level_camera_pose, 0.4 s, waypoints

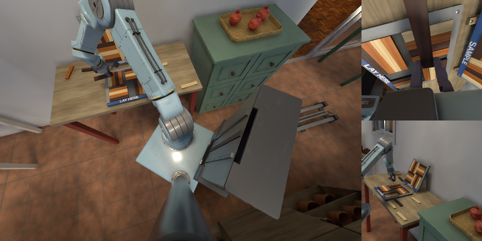R -444 592 537, 2 98 18, -31 -16 94, 22. Camera 685, 0 93 37, 100 0 0
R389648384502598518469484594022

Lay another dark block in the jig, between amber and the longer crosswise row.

R405653377504597525469477592000
